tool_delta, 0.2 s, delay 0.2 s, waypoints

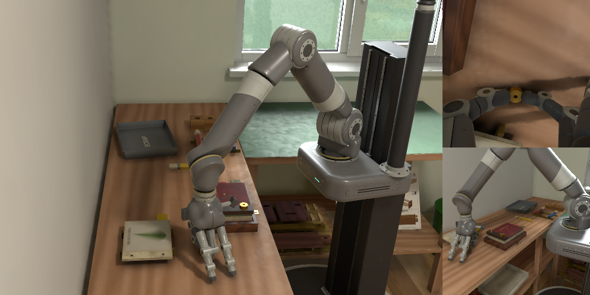R -19 905 1251, 0 100 0, 43 0 -90, 16, tips 0 -21 157, 30 122 160, 0 18 160, -30 126 155. Base. Camera 913, 1 42 91, 100 -3 0

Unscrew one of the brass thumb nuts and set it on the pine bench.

R500500501500500499486t500505498i500500500m500491496r500500500 B500500500
